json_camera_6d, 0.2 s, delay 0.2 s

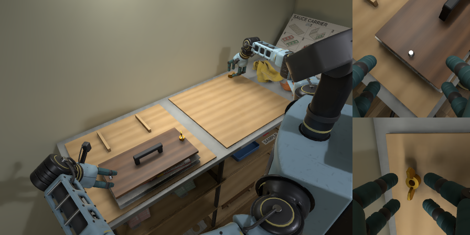R 345 -276 1411, -21 48 85, 53 79 -31, 29, tips 19 -23 131, 19 22 131, -19 22 131, -19 -22 131. L -249 188 757, 18 27 95, 96 14 -23, 80, tips 19 48 131, 19 -48 131, -19 -48 131, -19 47 131. Base. Camera 1562, -4 -77 -64
{"right": {"position": [0.345, -0.276, 1.411], "rotation": [0.823, -0.381, 0.420, 0.526, 0.790, -0.315], "gripper": 0.029, "thumb": [0.019, -0.023, 0.131], "index": [0.019, 0.022, 0.131], "middle": [-0.019, 0.022, 0.131], "ring": [-0.019, -0.022, 0.131]}, "left": {"position": [-0.249, 0.188, 0.757], "rotation": [0.198, -0.952, 0.231, 0.963, 0.145, -0.229], "gripper": 0.080, "thumb": [0.019, 0.048, 0.131], "index": [0.019, -0.048, 0.131], "middle": [-0.019, -0.048, 0.131], "ring": [-0.019, 0.047, 0.131]}, "base": [0.000, 0.000, 0.000]}

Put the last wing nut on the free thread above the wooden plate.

{"right": {"position": [0.342, -0.275, 1.409], "rotation": [0.824, -0.382, 0.419, 0.526, 0.790, -0.314], "gripper": 0.029, "thumb": [0.019, -0.023, 0.131], "index": [0.019, 0.022, 0.131], "middle": [-0.019, 0.022, 0.131], "ring": [-0.019, -0.022, 0.131]}, "left": {"position": [-0.249, 0.188, 0.758], "rotation": [0.198, -0.952, 0.232, 0.963, 0.144, -0.228], "gripper": 0.080, "thumb": [0.019, 0.048, 0.131], "index": [0.019, -0.047, 0.131], "middle": [-0.019, -0.048, 0.131], "ring": [-0.019, 0.048, 0.131]}, "base": [0.000, 0.000, 0.000]}
